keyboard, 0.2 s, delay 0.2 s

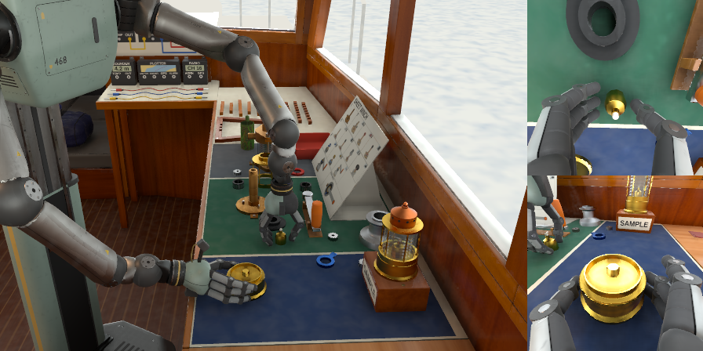R -49 778 986, 94 26 20, 24 -10 -97, 88, tips 0 -57 145, 23 74 147, 0 49 147, -23 48 147. L 52 788 1191, 0 100 1, 100 0 0, 44, tips 0 32 145, 23 -30 147, 0 -30 147, -23 -30 147. Base. Camera 810, 0 45 89, 100 0 0

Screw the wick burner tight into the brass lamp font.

R> x15 L> x15 thumb 0 -7 0 index 0 7 0 middle 0 7 0 ring 0 6 0
